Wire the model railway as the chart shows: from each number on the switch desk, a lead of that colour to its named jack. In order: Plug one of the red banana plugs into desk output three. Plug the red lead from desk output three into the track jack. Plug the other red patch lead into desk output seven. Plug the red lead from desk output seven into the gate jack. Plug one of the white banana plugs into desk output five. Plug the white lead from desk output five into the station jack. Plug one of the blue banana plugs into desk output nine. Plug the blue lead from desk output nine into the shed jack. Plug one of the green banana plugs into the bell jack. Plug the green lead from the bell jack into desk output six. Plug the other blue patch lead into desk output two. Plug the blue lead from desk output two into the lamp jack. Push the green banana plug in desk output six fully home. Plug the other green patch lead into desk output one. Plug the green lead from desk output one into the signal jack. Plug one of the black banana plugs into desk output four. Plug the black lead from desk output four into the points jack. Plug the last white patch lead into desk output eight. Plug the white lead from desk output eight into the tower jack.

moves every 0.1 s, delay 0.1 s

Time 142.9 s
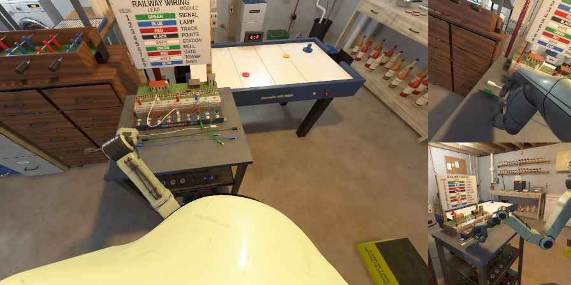C555 R397658353468595507490489599011t522535629i524578631m508553589r487548580e473658271

hold
R518498502499504496500
R535496504498508492500
R545496506498509491500
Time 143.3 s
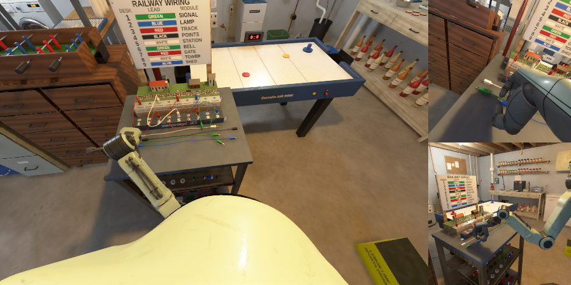C555 R401658353471595507492490599011t522535629i524578631m508553589r487548580e473658271

R550497507498509490500
R552498507497509490500
R552498507497510490500
R552498507497510489500
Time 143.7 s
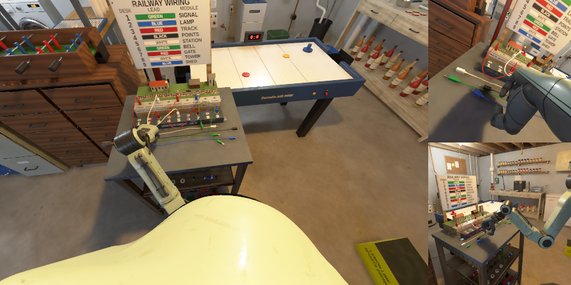C555 R426656357486599506506494600011t522535629i524578631m508553589r487548580e476659272

R552499507498509489500
R552499508498509489500
R552499507497510489500
R552499507497510490500
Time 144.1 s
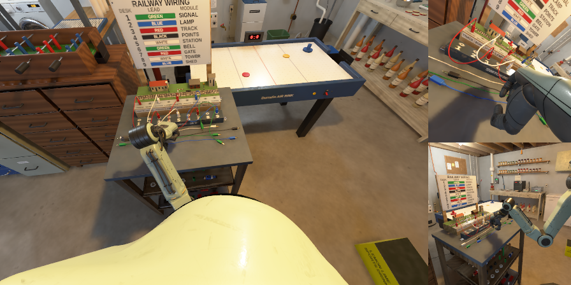C555 R446656359500600504518496598011t522535629i524578631m508553589r487548580e480659274

R552499508498509490500
R552499508498509489500
R552500507498510489500
R552500507498510489500
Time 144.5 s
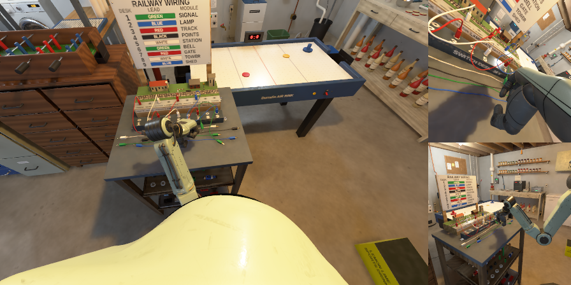C555 R470656362515599499531496595011t522535629i524578631m508553589r487548580e484659277

R552500507498509489500
R552501507498509490500
R551502507498510490500
R546503507498510489500
